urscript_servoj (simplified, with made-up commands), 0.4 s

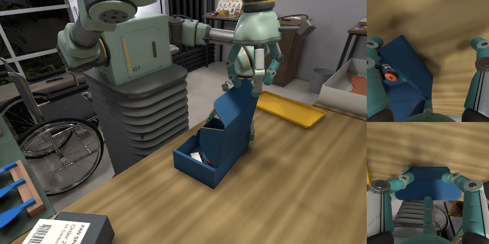R joints 120 6 -106 58 -99 113 -56, 585 -36 276, 8 1 -100, -37 -93 -4, 60, tips 0 -38 147, 33 19 147, -33 19 147. L joints 82 33 -82 109 -126 103 141, 470 88 40, 3 -18 -98, -13 98 -18, 142, tips 0 89 142, 79 -44 140, -80 -44 140. Torso joints 265. Base. Camera 806 -463 485, -61 56 -56, 70 71 -5
right: servoj([2.0995, 0.1133, -1.8471, 1.0134, -1.7300, 1.9776, -0.9822])
right: rq_move(147)
right: set_thumb([0.000, -0.038, 0.147])
right: set_index([0.033, 0.019, 0.147])
right: set_middle([-0.033, 0.019, 0.147])
left: servoj([1.4371, 0.5710, -1.4346, 1.9019, -2.2050, 1.7964, 2.4629])
left: rq_move(0)
left: set_thumb([0.000, 0.089, 0.142])
left: set_index([0.079, -0.044, 0.140])
left: set_middle([-0.080, -0.044, 0.140])
set_torso([0.265])
set_base([0.000, 0.000, 0.0000])

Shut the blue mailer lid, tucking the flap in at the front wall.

right: servoj([2.0784, 0.2298, -1.7939, 1.3274, -1.7408, 1.8958, -0.7354])
right: set_thumb([0.000, -0.038, 0.146])
left: servoj([1.4373, 0.5691, -1.4386, 1.9007, -2.2064, 1.7989, 2.4625])
left: set_index([0.073, -0.043, 0.143])
left: set_middle([-0.074, -0.043, 0.143])
set_base([0.000, 0.000, 0.0002])
